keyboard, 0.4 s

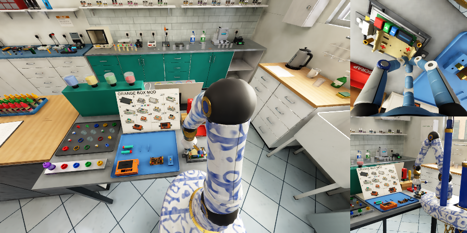R 83 679 346, 5 100 1, -100 5 -8, 0, tips 0 -9 146, 5 5 146, -6 5 145. Base. Camera 717, 0 73 68, 100 0 0

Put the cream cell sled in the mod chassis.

> r5 z7
